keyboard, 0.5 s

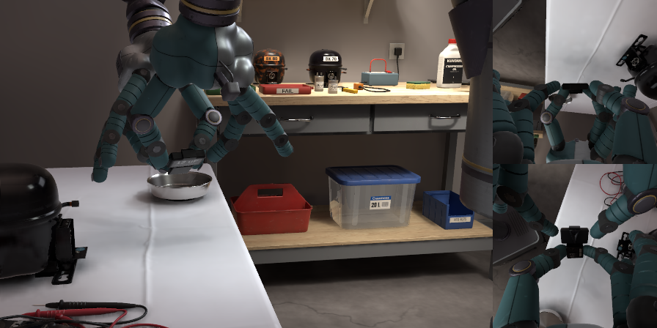R -119 201 920, 23 85 -48, -89 -1 -46, 30, tips 0 -31 231, 37 129 230, 0 28 234, -37 129 230. L -93 180 874, -17 91 38, -91 1 -42, 68, tips 0 49 232, 37 -160 210, 0 -47 235, -37 -163 208. Camera 359, 0 23 97, 100 -1 0

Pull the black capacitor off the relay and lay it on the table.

R> x15 index 0 -2 2 ring 0 -2 2 L> a2 f4 w5 x1 index 0 -1 -1 ring 0 -2 -2
